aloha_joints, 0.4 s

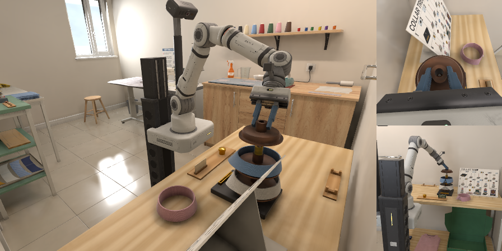R joints 15 25 88 -50 62 95, 604 -303 274, 3 -70 -71, -100 -5 0, 33. Torso joints 404. Base. Camera 774 -897 500, -56 74 -36, 80 59 -3
[0.266, 0.428, 1.542, -0.865, 1.077, 1.651, 0.30, 0.404, 0.000, 0.000, 0.000]

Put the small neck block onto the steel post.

[0.265, 0.454, 1.591, -0.898, 1.029, 1.718, 0.00, 0.404, 0.000, 0.000, 0.000]
